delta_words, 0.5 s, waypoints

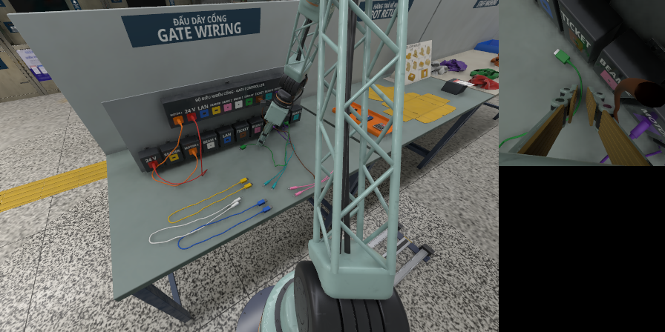R 61 602 803, -33 94 10, 29 0 96, 20. Base. Head -29 44. Camera 630, 0 70 71, 100 0 0

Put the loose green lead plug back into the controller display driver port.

R down 1 tipright 1 close 19 B500500500
